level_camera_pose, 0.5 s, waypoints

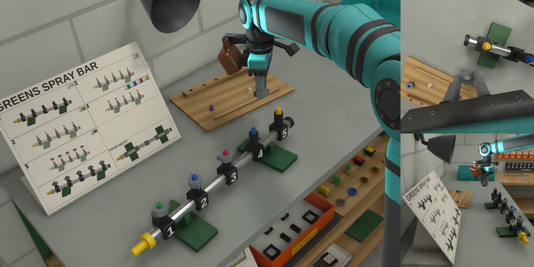R 98 640 997, 0 100 0, -26 0 -97, 31. Base. Camera 782, -6 61 79, 99 10 0
R524660499500600500474500403031 B500500500

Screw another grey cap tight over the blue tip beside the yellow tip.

R516657466500600500499500400026
